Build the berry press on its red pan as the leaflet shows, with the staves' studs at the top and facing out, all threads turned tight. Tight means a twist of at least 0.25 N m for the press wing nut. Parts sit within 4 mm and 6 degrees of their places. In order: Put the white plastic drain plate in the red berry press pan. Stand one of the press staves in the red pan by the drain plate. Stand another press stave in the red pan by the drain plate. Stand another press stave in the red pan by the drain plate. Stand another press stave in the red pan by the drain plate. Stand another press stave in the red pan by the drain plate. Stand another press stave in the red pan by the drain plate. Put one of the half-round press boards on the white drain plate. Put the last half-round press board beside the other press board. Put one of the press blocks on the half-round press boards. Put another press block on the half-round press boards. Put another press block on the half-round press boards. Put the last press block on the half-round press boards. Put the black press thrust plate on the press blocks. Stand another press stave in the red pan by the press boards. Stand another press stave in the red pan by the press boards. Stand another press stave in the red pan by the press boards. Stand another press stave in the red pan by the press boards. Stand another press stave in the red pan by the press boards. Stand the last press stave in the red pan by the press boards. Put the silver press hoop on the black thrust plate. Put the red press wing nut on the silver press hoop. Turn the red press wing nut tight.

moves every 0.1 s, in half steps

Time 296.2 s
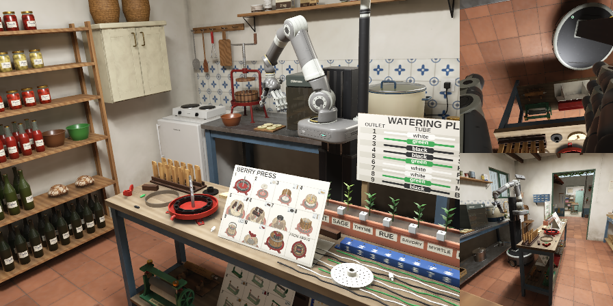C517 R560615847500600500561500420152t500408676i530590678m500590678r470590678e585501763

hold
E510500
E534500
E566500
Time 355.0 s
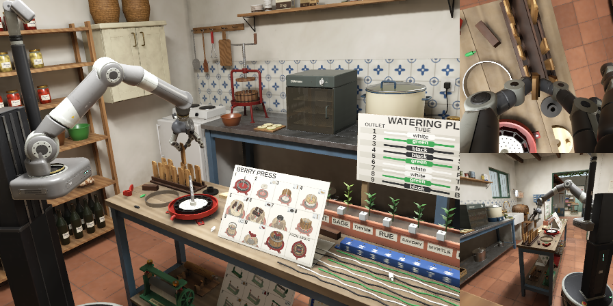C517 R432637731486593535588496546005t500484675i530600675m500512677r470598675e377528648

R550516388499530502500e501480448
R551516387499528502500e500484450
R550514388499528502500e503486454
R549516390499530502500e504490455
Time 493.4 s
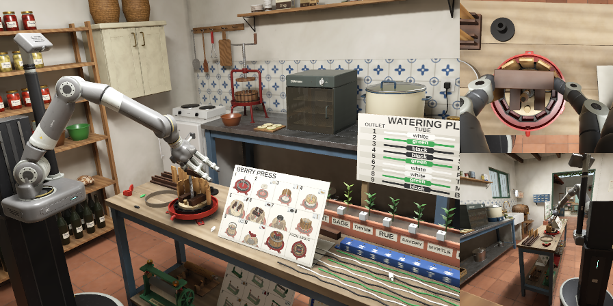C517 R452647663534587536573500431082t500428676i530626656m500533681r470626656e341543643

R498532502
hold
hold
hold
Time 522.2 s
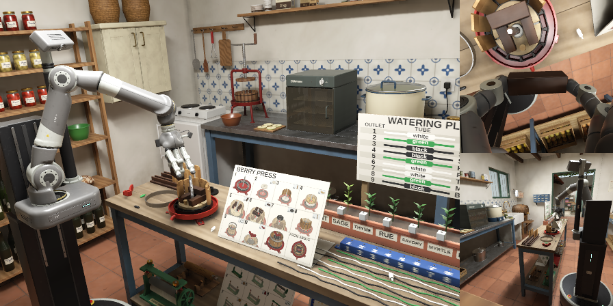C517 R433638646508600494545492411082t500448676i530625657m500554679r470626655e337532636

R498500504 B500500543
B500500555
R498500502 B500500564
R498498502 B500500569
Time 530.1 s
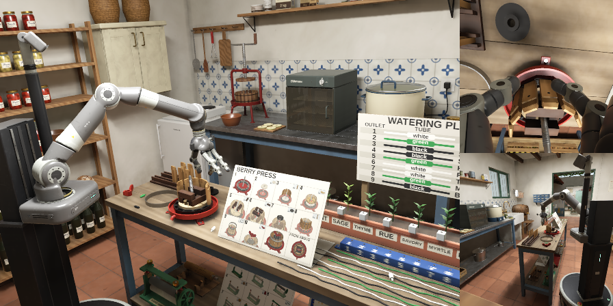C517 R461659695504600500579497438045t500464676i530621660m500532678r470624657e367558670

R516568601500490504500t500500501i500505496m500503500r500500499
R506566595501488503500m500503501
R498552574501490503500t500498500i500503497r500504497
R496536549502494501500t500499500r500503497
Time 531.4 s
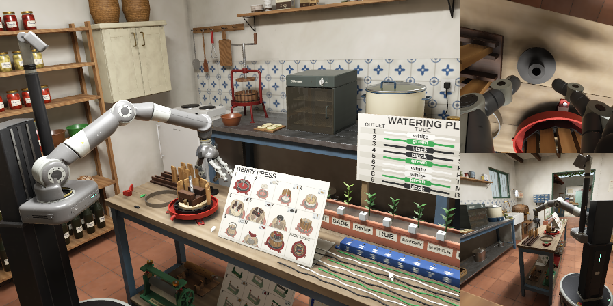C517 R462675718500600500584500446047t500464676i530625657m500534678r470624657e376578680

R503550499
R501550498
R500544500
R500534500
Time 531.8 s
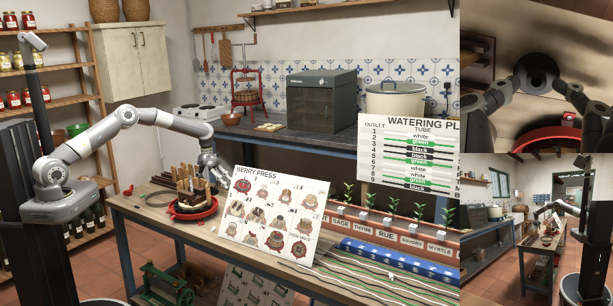C517 R462687718500600500584501446047t500464676i530625657m500534678r470624657e378583681

R500520500
hold
hold
hold
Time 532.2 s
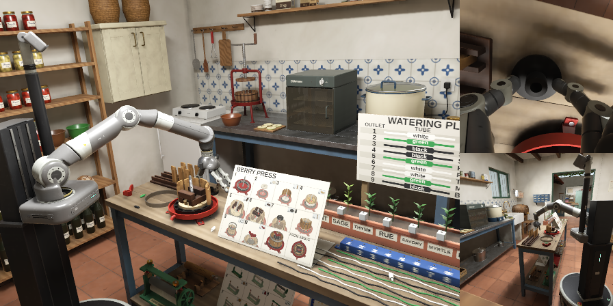C517 R462690718500600500584500446047t500464676i530625657m500534678r470624657e379584681

hold
Rt500505500m500495500
hold
Rt500505500m500495500
Rt500505500m500495500
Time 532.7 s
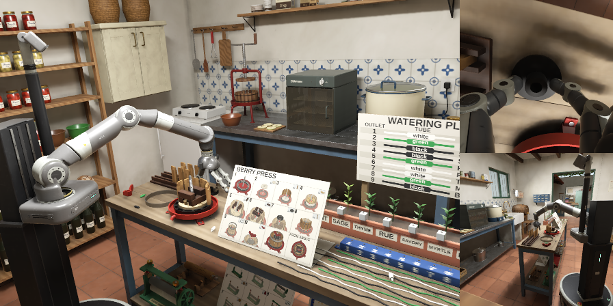C517 R462690718500600500584500446039t500467676i530625657m500530678r470624657e379584681

Rt500505500m500495500
Rt500505500m500495500
Rt500505500m500494500
Rt500505498i500499501m500492497r500499501
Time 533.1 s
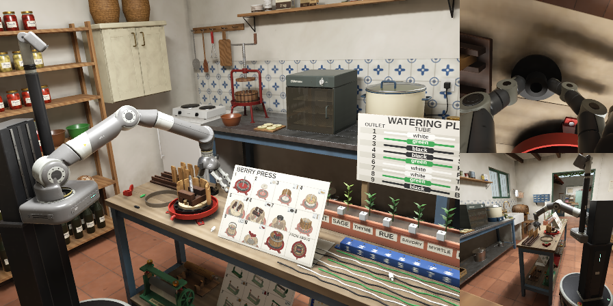C517 R462690718500600500584500446030t500472676i530625657m500526679r470624657e379584681

Rt500514495i500494505m500477491r500495505
Rt500523490i500493506m500464483r500493506
Rt500526489i500492506m500461481r500493506
Rt500526489i500492506m500461481r500492506
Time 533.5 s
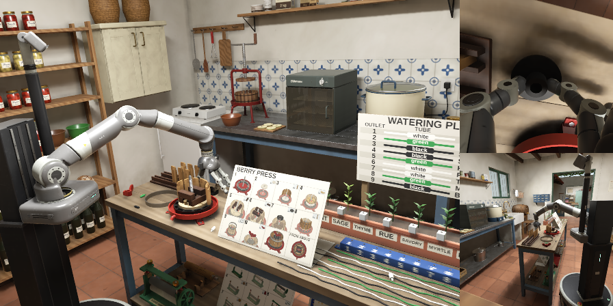C517 R462690718500600500584500446027t500474675i530617663m500524678r470618663e379584681

R500484500i500492506r500492506
R500462500i500492505r500492506
R500434496i500492505r500492505
R496408489500502500500i500492505r500492505
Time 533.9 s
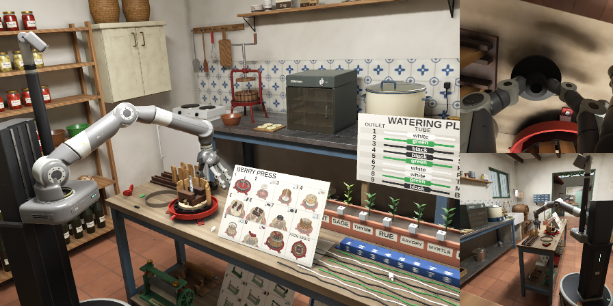C517 R462680718500600501584500446026t500474675i530607670m500524678r470607670e377580680

R492396474500506500500i500492505
R485394454499508502500i500492505r500494503
R479400434499510502500
R475410417499514502500e456424465
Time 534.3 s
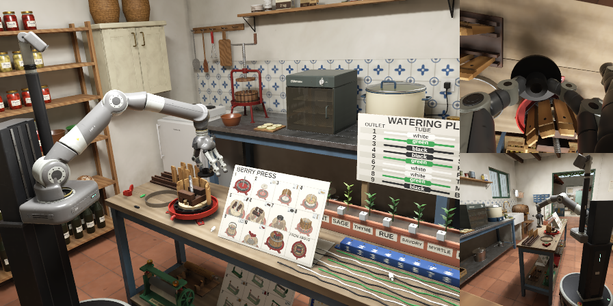C517 R459658707500600501580500440026t500474675i530599675m500524678r470600674e370565674

R470420404499516502500r500496502
R467430398499516502500
R467438391497518501500t500525490r500496502
R466442389497518501500
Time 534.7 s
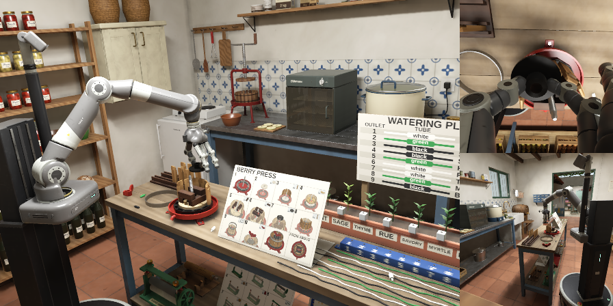C517 R452643684501600501572500430026t500474675i530598676m500524678r470597676e360548664

R468448399499516502500
R475458417499514502500
R482472437499512502500
R484484451499508502500
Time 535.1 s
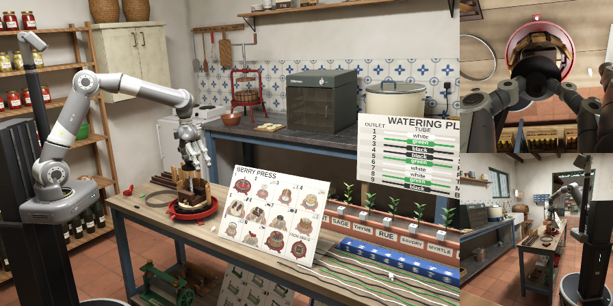C517 R447636668501600501565501424026t500474675i530598676m500524678r470596676e352540655

R489500465497506501500
R494520480
R497526492
hold
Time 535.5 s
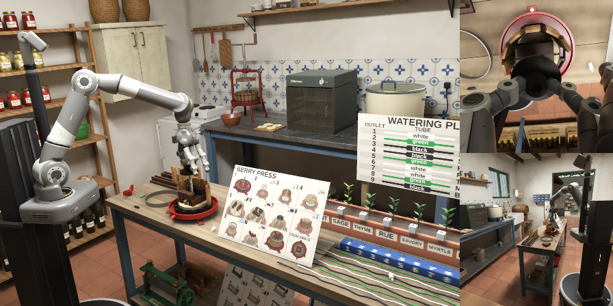C517 R445640663500600500563500422026t500474675i530598676m500524678r470596676e352539653

hold
hold
hold
R502510501498500499500
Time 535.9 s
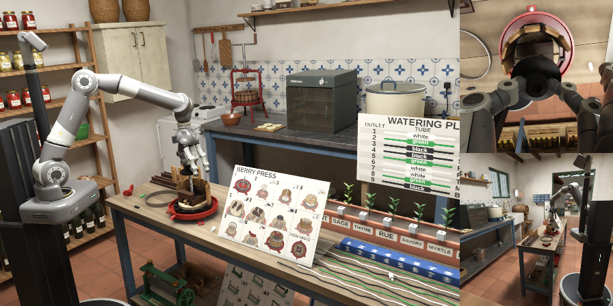C517 R445640663500600500563500422026t500474675i530598676m500524678r470596676e352539653

R502522501
R500524500498500499500
R500522500
R498528499
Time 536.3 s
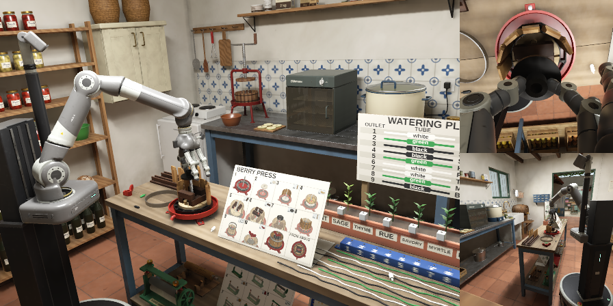C517 R445646663501600499563499422026t500474675i530598676m500524678r470596676e353540655

R500540500
R500552500e514516517
R500556500
R498546499
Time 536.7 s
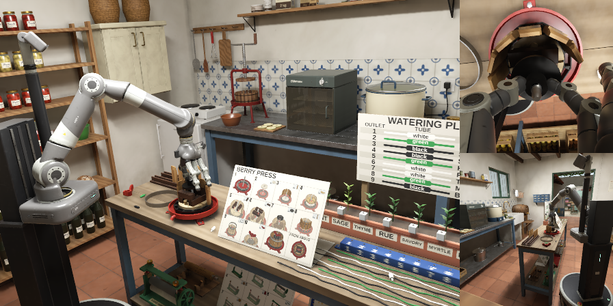C517 R445658663500600499563499423026t500474675i530598676m500524678r470596676e357544658

R499530497
R498512499
R499500502
hold
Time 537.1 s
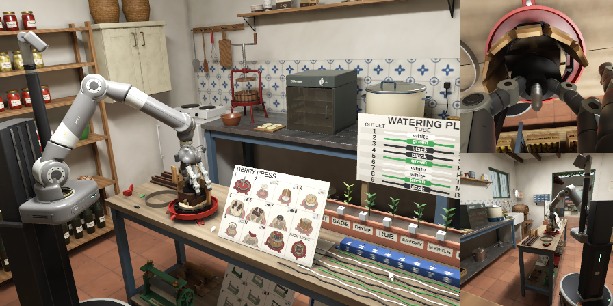C517 R445661663501600499563499422026t500474675i530598676m500524678r470596676e358545659

R500498500
R500500500t500519493m500470487r500499500
Rt500507498m500489497
Rt500499500m500501500r500501500
Rt500498500m500502500r500501500
Rt500497500m500502500
Rt500496500m500503500
Rt500493500i500513492m500506500r500514492
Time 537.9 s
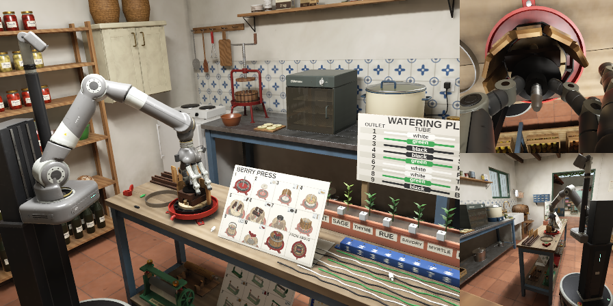C517 R445661663501600499563499423033t500470675i530598676m500528678r470596676e358545659

Rt500495500i500520487r500517490
Ri500520487m500503500r500516490
Ri500514489r500515489
Ri500508493r500512490
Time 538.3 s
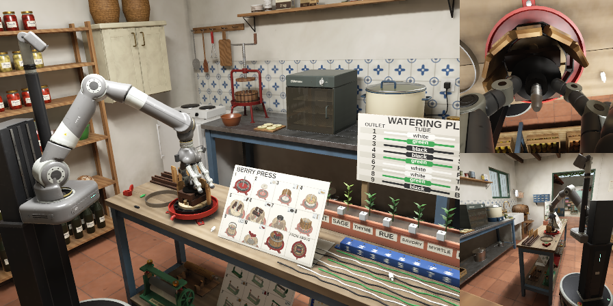C517 R445661663501600499563499423043t500466675i530619662m500532678r470615665e358545659

Ri500505495r500509493
R498496499r500505496
R498482499
R500470500i500501499
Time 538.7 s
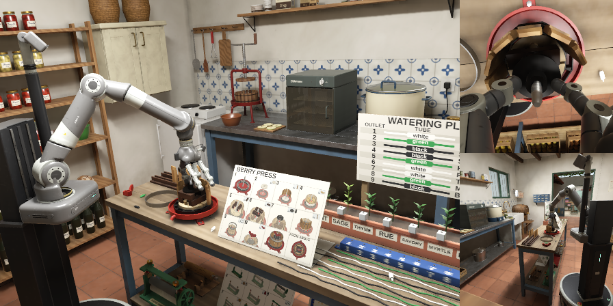C517 R445658663501600499563499423043t500466675i530624657m500532678r470624658e357544658

R501466498r500501499
R501470498
R500482500
hold
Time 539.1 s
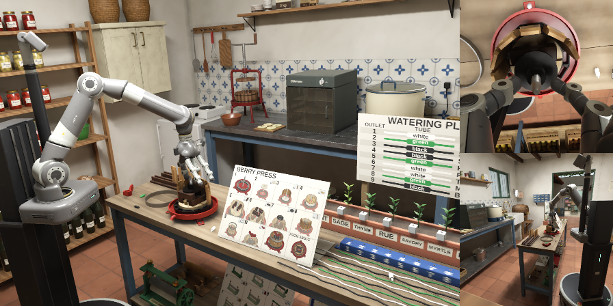C517 R445653663501600499563499423043t500466675i530624657m500532678r470623658e355542657

hold
hold
R500476504500498500500t500503501m500495500
R500452515499492502500t500511501m500489500
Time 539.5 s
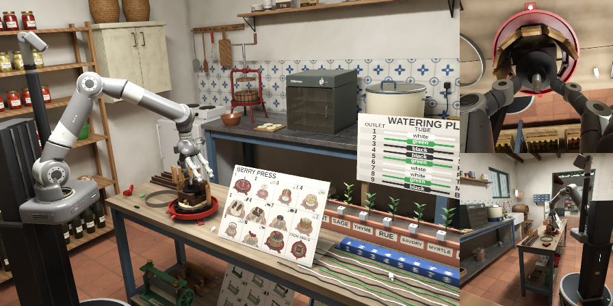C517 R445651664501600499564499423042t500466676i530624657m500531678r470623658e355542657

R500446539496474505500t500506499i500499501m500490498r500500499
R501456566490458509500t500503500i500501500m500497500r500501499
R501478588487448510500t500504499i500500501m500496499
R499502596485440509500t500512496i500495504m500483494r500501499
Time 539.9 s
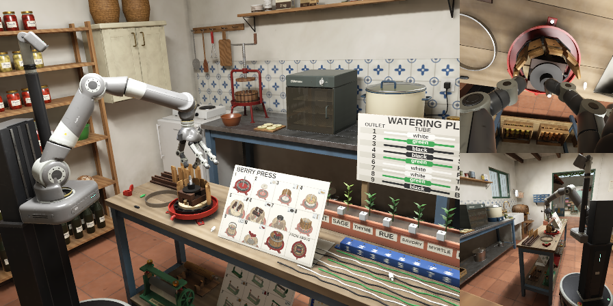C517 R446642677497600493583498444027t500473676i530625656m500523678r470621660e355544660

R499516602483434508500t500503500i500499501m500498500r500503497
R498524613481430504500t500505499i500499501m500494499r500502498
R498528619479426502500t500497502i500503497m500508503r500505496
R497526621478424499500i500501499
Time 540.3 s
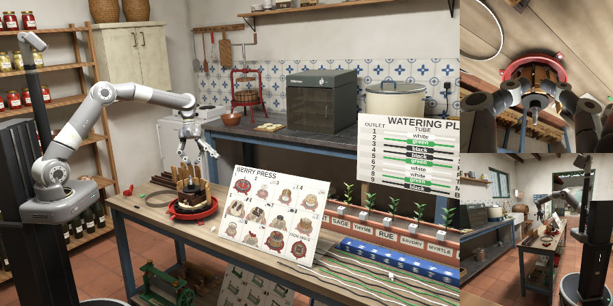C517 R445647701501597477600498496014t500479675i530623658m500516676r470621660e359554673

R497526621480424496500m500506502e489550569
R495528620481424494500
R495526616483424490500
R496524608486430487500
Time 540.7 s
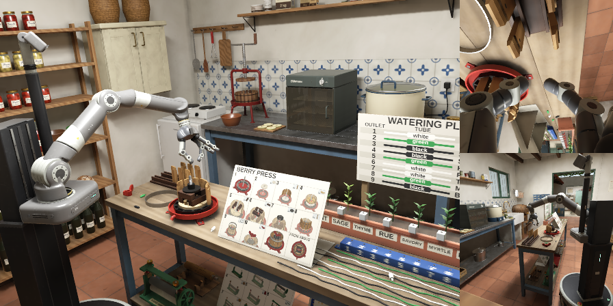C517 R445653731524592469581498558021t500476676i530625657m500521678r470625657e357565687

R496518583490446489500
R497512556493462490500
R499504526498480495500
hold
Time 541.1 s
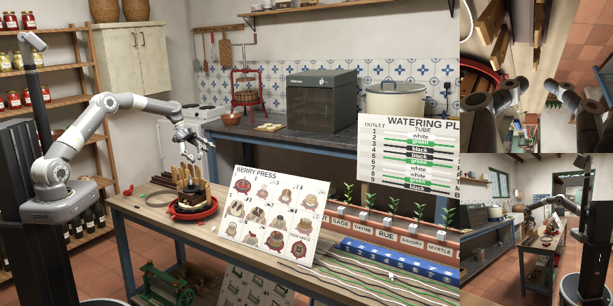C517 R445655741536589472565498576022t500476676i530625657m500522678r470625657e353568693

hold
R501500498
R501504498
R501526498
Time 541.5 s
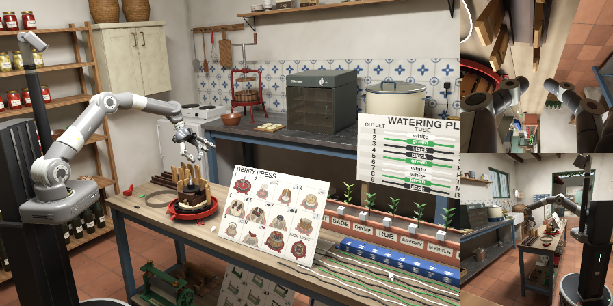C517 R445656741536589472565497576022t500476676i530625657m500522678r470625657e353568692

R500548496503500499500
R499552497
R499544497
R498526499
